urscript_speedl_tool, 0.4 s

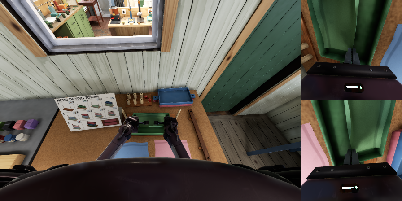R 121 785 303, -1 96 26, 0 -26 96, 2. L -114 786 303, 0 97 26, 0 26 -97, 2. Base. Head 0 54. Camera 843, 0 82 58, 100 0 0

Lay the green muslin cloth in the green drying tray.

speedl(in_tool([0.001, -0.038, 0.008, 0.00, 0.00, 0.00]), a=5) # right
rq_move(243) # right
speedl(in_tool([0.000, 0.037, 0.007, 0.00, 0.00, 0.00]), a=5) # left
rq_move(242) # left
set_base([0.000, 0.000, 0.000])
set_head([0.00, 0.00])
